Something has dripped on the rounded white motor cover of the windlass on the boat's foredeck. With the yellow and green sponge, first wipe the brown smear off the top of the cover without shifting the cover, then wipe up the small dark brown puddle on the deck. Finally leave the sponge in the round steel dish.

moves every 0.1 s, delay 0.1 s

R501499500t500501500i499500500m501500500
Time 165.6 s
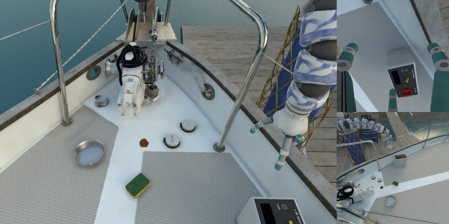C544 R586633352500600500570500428142t500418647i571541647m429541647e591524406

R495498495499499500500t500512500i490494500m510494500
R486498486498497500500
R474498476496494502500i493496500m507496500
R464500468495492503500t500504501i493496502m507496502
R458500463494490507500t500499500i498499500m502499500
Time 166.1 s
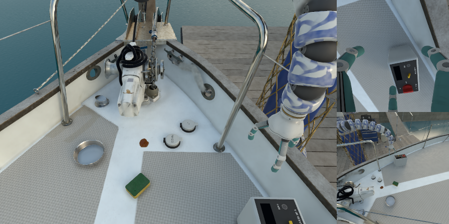C544 R578633344499600496574498433123t500430647i560535647m440535647e586526403

R456499458494489511500
R462493453492490514500t500501499
R470486448491491517500t500509501i489494501m511494501
R479477446489493519500t500502500i499500500m501500500
R488470445488495520500i502501499m498501499
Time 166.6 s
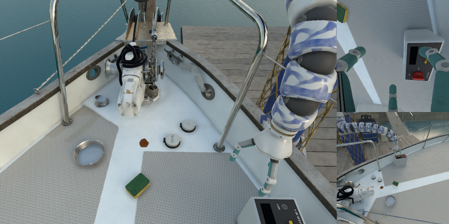C544 R560629322480597484583508445109t500435648i553531648m447531648e586532393

R495465445487498519500
R501462446486500519500i504502499m496502499
R504461450484503518500
R508461454483505517500
R510461460482508515500e534524493
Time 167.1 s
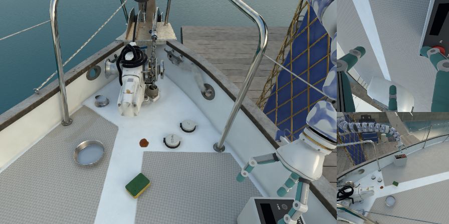C544 R558613298455582465578518441120t500432647i559534647m441534647e600534386

R511461466482510513500e535532495
R510464476483512512500e537536495
R508464484484514512500e540532494
R506466494486516511500e541528492
R505466501486516512500e539525493
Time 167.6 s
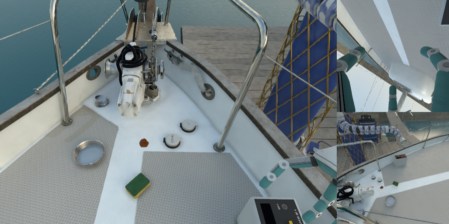C544 R561596287434563459562515423121t500432647i559534647m441534647e617546383

R503463509487517512500e538521496
R503464516488517513500
R505459521489516514500
R506459528491515515500
R506461529493513514500
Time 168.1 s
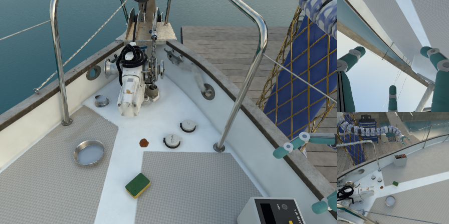C544 R561581293416544467541510410121t500432647i559534647m441534647e629554382

R507467527495511512500
R506476519496508509500
R504489510
hold
hold
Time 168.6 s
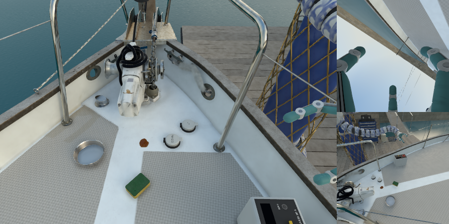C544 R563569302408530475529509405121t500432647i559534647m441534647e639561385

hold
hold
hold
R501499502
hold
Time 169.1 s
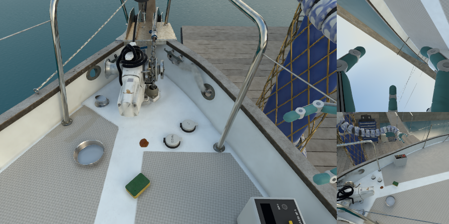C544 R563569302408529476528509404121t500432647i559534647m441534647e639561384

hold
R501498501
hold
hold
R501498503
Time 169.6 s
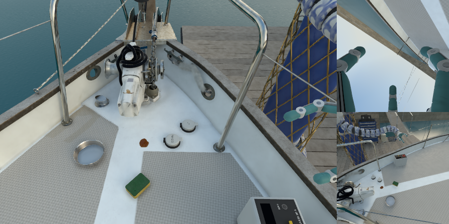C544 R563569303408529476528509404121t500432647i559534647m441534647e640561384

R503493510499502503500
R505487519498504505500
R508478530498507508500
R511471538498508511500
R514469545498509513500
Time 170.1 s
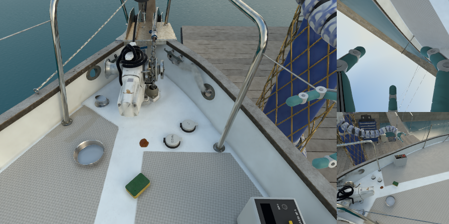C544 R565562312404521481521509403121t500432647i559534647m441534647e645567388

R516469548498509513500
R518470551499509513500
R519472553500509512500
R522479554501509512500
R523482555500509512500
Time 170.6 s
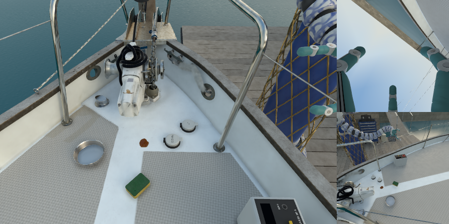C544 R572550336400503493507511401121t500432647i559534647m441534647e656579398

R526489556500509512500
R527493556500508512500
R529497556501508512500
R530501555501507512500
R530504554500506512500
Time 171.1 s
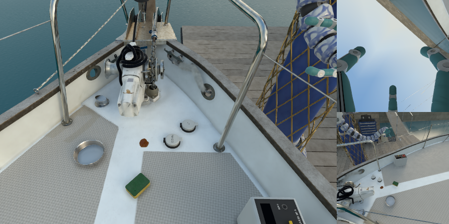C544 R583547359401487503496512401121t500432647i559534647m441534647e664592409

R530507554500505512500
R530509554500505512500
R530511554499505512500e506539544
R529512554499504512500e504538546
R528514554499503512500
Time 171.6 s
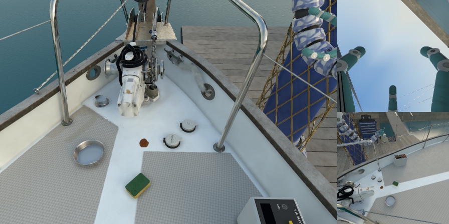C544 R598551386406468509487510401121t500432647i559534647m441534647e668613432

R527515555499502512500
R525516556498501511500
R523518555499501511500
R520518555499501510500
R516519554499501508500
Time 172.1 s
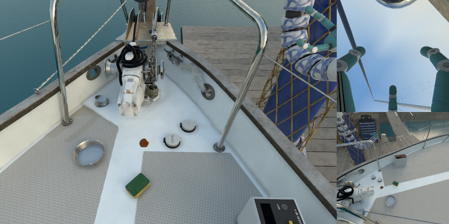C544 R608558411412453510485507401121t500432647i559534647m441534647e665630458

R513519550499501507500e489523551
R509517542499501505500e497518545
R506512532500501504500e504512536
R503507519e505506521
hold
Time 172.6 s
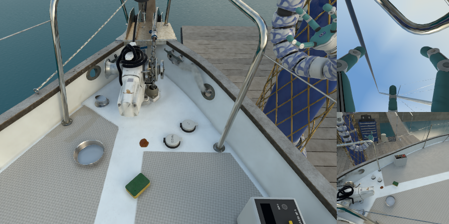C544 R612564429416446510485506401121t500432647i559534647m441534647e663637476

hold
hold
hold
hold
hold
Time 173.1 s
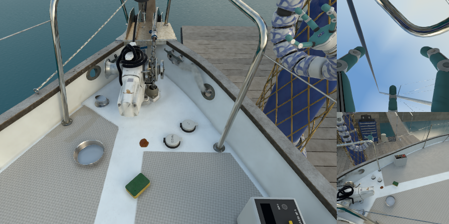C544 R612565430416446511484505401121t500432647i559534647m441534647e663637478

R501500499
hold
R502500499
hold
hold
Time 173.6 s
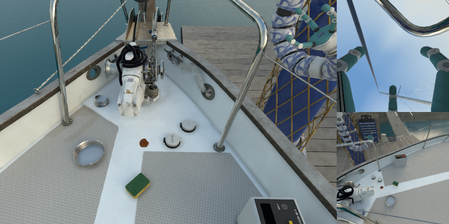C544 R612565430416446511484505401121t500432647i559534647m441534647e663637478

hold
R500500500
R500505500e500505500
R501513500e500513500
R501522500e500521501
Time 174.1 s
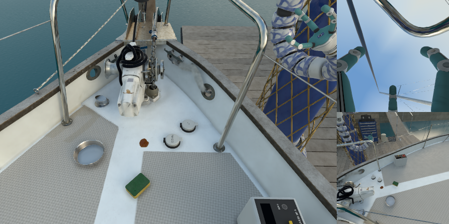C544 R612566430416446511484505401121t500432647i559534647m441534647e663638478

R501528499e499525502
R501527499e499525501
R501525500e500524501
R501522500e500523500
R501519500e501522499
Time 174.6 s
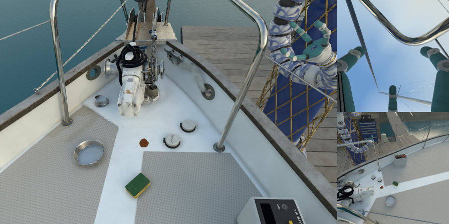C544 R612579430416446511484505401121t500432647i559534647m441534647e663650478

R501512500e501517498
Re501509498
hold
hold
R493506508499499501500
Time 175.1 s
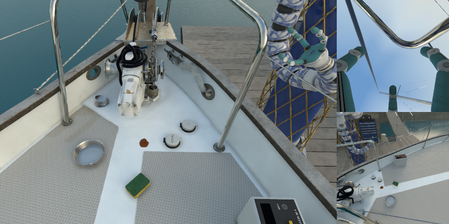C544 R612582430416446511484505401121t500432647i559534647m441534647e663655478

R485512517498499502500
R473519527498498502500
R465523531497497502500e473512543
R457526530497496502500e477510546
R452529527497495501500e474509544
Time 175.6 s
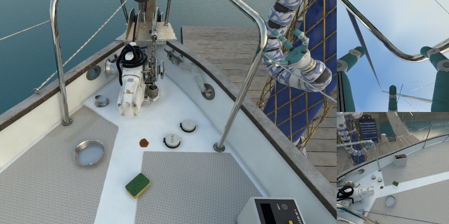C544 R599590441418444509488502401121t500432647i559534647m441534647e653659493

R449530522496495499500e469507538
R447531516496493498500e467505533
R446530509496493496500e469503527
R444530504496492495500e473501522
R444529499496491493500e476500516
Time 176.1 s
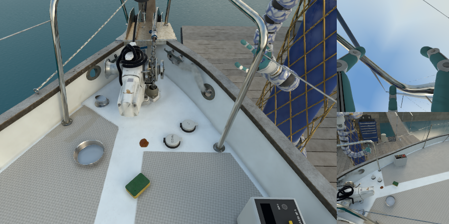C544 R574604448416446504498496400121t500432647i559534647m441534647e638662508

R443527496496491492500e478499511
R443525491496491491500e480498505
R442522488497491491500e479497501
R441520485497491490500e476495499
R441518482498490489500
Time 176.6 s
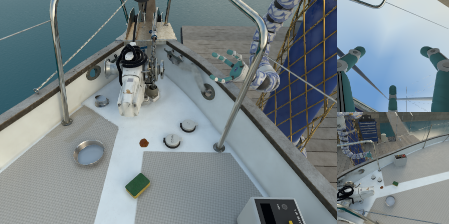C544 R547616444410457495511489401121t500432647i559534647m441534647e627661510

R442517480499490488500
R442516479500490488500
R443515476502489487500
R444514473503488486500
R446514469503487485500
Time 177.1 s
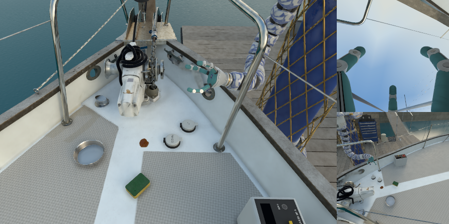C544 R522624435405473483521485403121t500432647i559534647m441534647e619659506

R449514466504486485500
R454514461504486485500
R459515458504486484500e470487470
R463515453504487483500e463484470
R466513449504488482500e451478474
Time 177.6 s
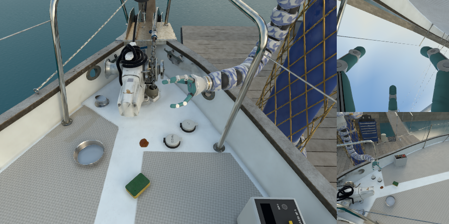C544 R498633416407499463537483409121t500432647i559534647m441534647e606654490

R469513446505489481500
R470510445505490480500
R473509448506491479500
R475505451507492480500
R479501455507493481500
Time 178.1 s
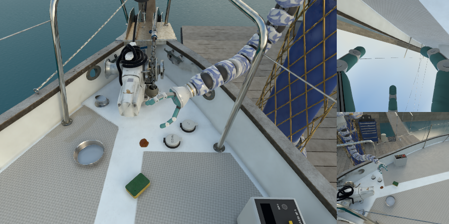C544 R484640393418529451543477413121t500432647i559534647m441534647e581640478

R481499459508494481500
R484497462508494482500
R486496466507494482500
R487496469507495483500
R488495472507496484500
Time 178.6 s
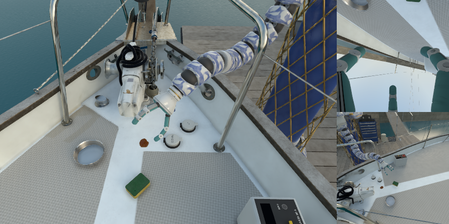C544 R476641376434555449544474414121t500432647i559534647m441534647e564623461

R491494474507497484500
R492492476507497484500
R494493479506497484500
R494492481506497485500
R496492485505498488500
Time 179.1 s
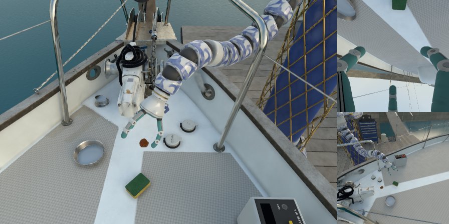C544 R472640366453574453542471414121t500432647i559534647m441534647e552604444

R500495491
R502496496501500497500
hold
R501498500
hold
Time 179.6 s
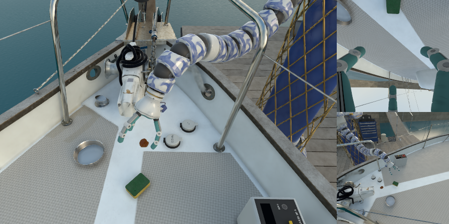C544 R472639363458578454540471413121t500432647i559534647m441534647e549598440

hold
hold
hold
R502498500
hold
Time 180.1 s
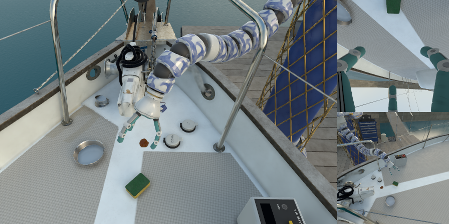C544 R472639363458578454540471413121t500432647i559534647m441534647e549598440

hold
hold
R501500500
R501503500e499504499
R501509500e499509498
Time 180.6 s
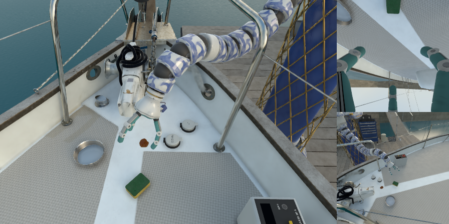C544 R472639363458578454540471413121t500432647i559534647m441534647e549598440

R501515500e499516499
R501521500e499521498
R501525500e500526499
R502529500e500528499
R502529500e500529499
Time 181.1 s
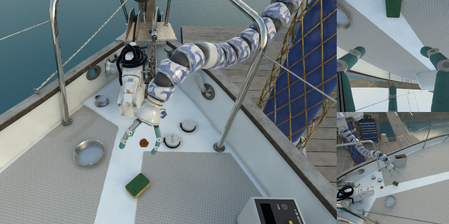C544 R471649363458578454540471413121t500432647i559534647m441534647e549605440

R502527500e500528499
R501525500e499527499
R501524500e499525498
R501524500e499525499
R501524500e499525499
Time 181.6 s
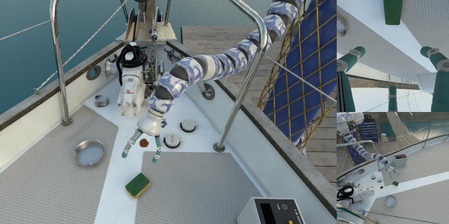C544 R472663363458578454540471413121t500432647i559534647m441534647e549621440

R501521500e500522499
R501521501e499522499
R501524501e499524499
R501526500e499527499
R501526500e500527498
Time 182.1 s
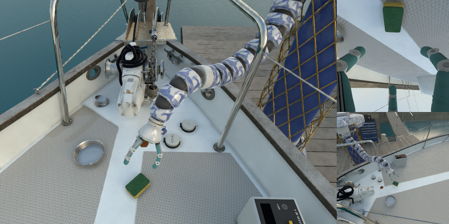C544 R471674363458578454540471413121t500432647i559534647m441534647e549632440

R502525500e500527499
R502524500e500526499
R501524500e499526498
R501522500e499525498
R501518500e499522498
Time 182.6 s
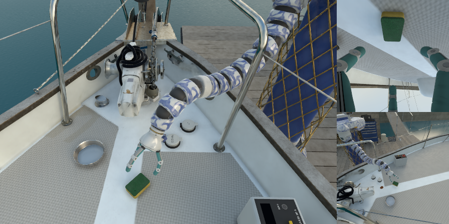C544 R472686363458578454540471413121t500432647i559534647m441534647e549644440

R501512500e498515498
Re498508499
hold
R501499500
Re499501498
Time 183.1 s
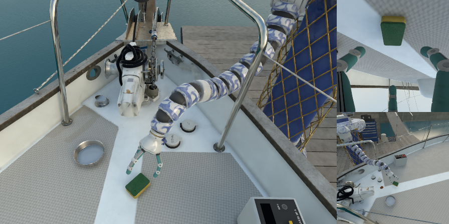C544 R471689363458578454540471413121t500432647i559534647m441534647e549648440

hold
R501498500
R499498500t500506500i496498500m504498500
R497505494t500507500i498499500m502499500
R492513490500501500500t500510500i488493501m512493501
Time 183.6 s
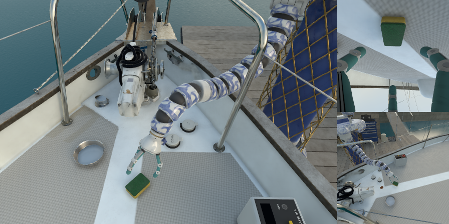C544 R471690363458578454540471413115t500436647i557533647m443533647e549648440

R489523486499502499500t500506500i496498500m504498500
R487532486499502499500t500504500i497498500m503498500
R489536489t500498499i498499499m502499499
R493540494499501500500t500499500
R497536498t500501500
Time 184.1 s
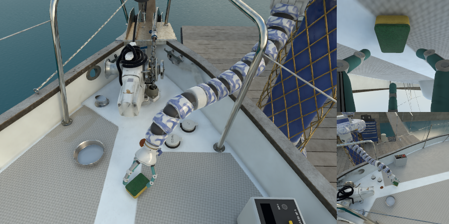C544 R465705357458578454538469413101t500440647i550529647m450529647e547646432

R499530499t500506500i491495500m509495500
R499517501t500516499i480488498m520488498
Rt500501500i501500500m499500500
R501501501t500496500i507504500m493504500
hold
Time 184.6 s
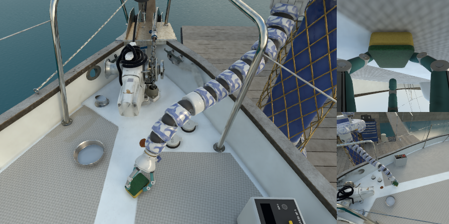C544 R465713357458578454538469413087t500447647i544525647m456525647e546647432

hold
hold
R501500500t500507500i494497500m506497500
Rt500513500i489494500m511494500
R501501500i489494500m511494500
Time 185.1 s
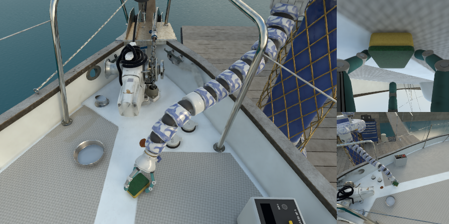C544 R465713357458578454538469413086t500449647i545526646m455526646e546647431

Rt500511500i490494500m510494500
R501500500t500511500i490494500m510494500
R501500500t500512500i490494500m510494500
R501501500t500512500i490493500m510494500
Rt500506500i490493500m504498500
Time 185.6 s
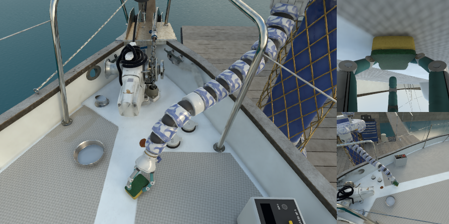C544 R465714357458578454538469413056t500464647i533521647m470517647e546648431

R501500500t500502499i495496499m504498500
R501500500t500506498i495496498m504498499
R501501500t500512497i490492496m510494497
R501501500t500517495i484488494m515491494
R501501500t500516495i484488493m514492494
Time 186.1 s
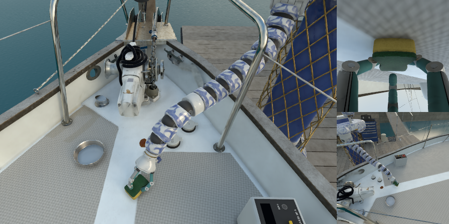C544 R465715357458578454538469413040t500471646i526518646m481511644e546648431

Rt500514496i485488494m510494496
Ri489490496m504497499
Rt500507498i494492498m499500502
Rt500505499i497493499m496502503
Rt500503500i499494500m495503503
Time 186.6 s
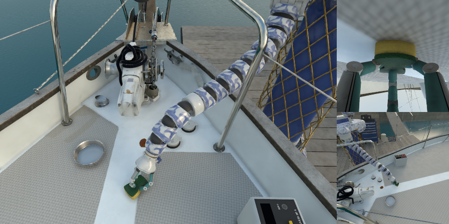C544 R465715357458578454538469413027t500476645i520517645m488507642e546648431

Rt500503500i500495500m495503503
Rt500503500i500495500m495503502
hold
Rt500504499i499494499m497502501
Rt500503499i499494499
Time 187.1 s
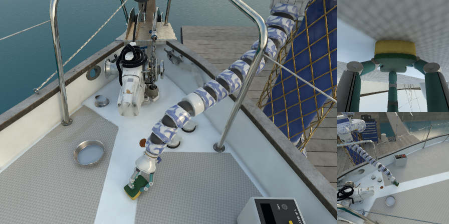C544 R465715357458578454538469413037t500473647i524519647m481510645e546648431

R501497500m498501501e499493497
R501491500i498494499m498501501e499487497
R501482500i498494499e499479497
R500474500e499475498
R500471500e499475499
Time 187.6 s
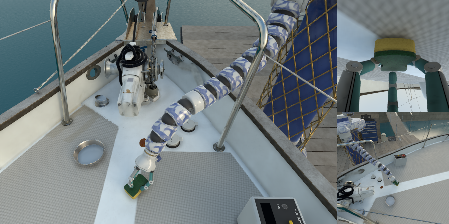C544 R465710357458578454538469413041t500472647i527519647m479512646e546642431

R501474500e499477499
R501476500e499477499
R501477500e499477499
R501477500e499477499
R501477500e499477499
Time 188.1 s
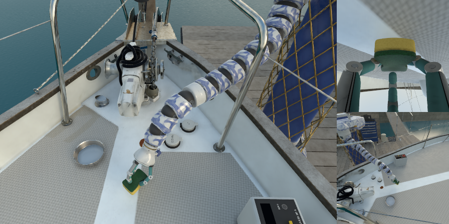C544 R465699357458578454538469413041t500472647i527519647m479512646e546632431

R501477500e499477499
R501478500e498477499
R501479500i497495499e498475498
R501483501e498475497
Re498483497
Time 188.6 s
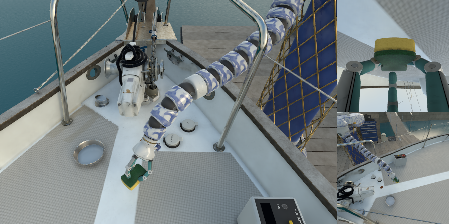C544 R465690357458578454538469413041t500472647i528519648m479512646e546624431

hold
R501500500
R501499500
hold
hold
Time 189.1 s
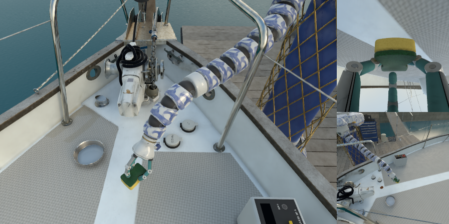C544 R465689357458578454538469413042t500472647i528520648m479512646e546621431

R500488505
R500477510500501500500
R499467519501504501500
R499464525503508501500
R496463534504511502500
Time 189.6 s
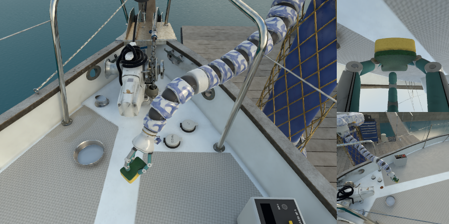C544 R464680363456579457534470411042t500472647i528520648m479512646e548623436

R495467543504513502500
R494471551505514502500
R493473553505514502500
R493476555505514502500
R492479556504514502500
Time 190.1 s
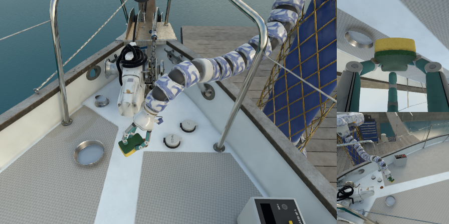C544 R461668384447580471517477404042t500472647i528520648m479512646e549624445

R492480557504513501500
R492482558504512501500
R492483558504512501500
R491483557504512502500
R491483557504511501500
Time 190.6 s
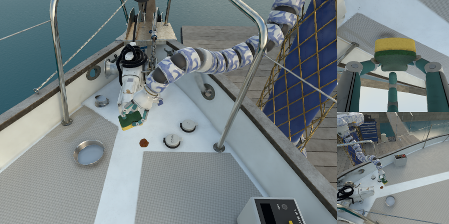C544 R457659413440579489497483401042t500472647i528520648m479512646e547625463

R491485558504510501500
R491485558503510501500
R491484559503509501500
R491484559503509501500
R491484558503508501500
